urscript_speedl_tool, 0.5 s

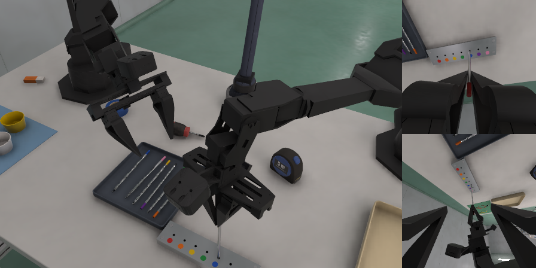R -83 432 470, 45 72 -52, 77 -2 64, 66. L 28 501 351, -12 98 -13, 72 -1 -69, 4. Camera 637, 0 66 75, 100 0 0

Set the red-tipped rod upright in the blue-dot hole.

speedl(in_tool([-0.001, 0.000, 0.000, 0.00, 0.00, 0.00]), a=5) # right
rq_move(1) # right
speedl(in_tool([0.004, -0.004, 0.004, 0.23, 0.01, 1.39]), a=5) # left
rq_move(255) # left
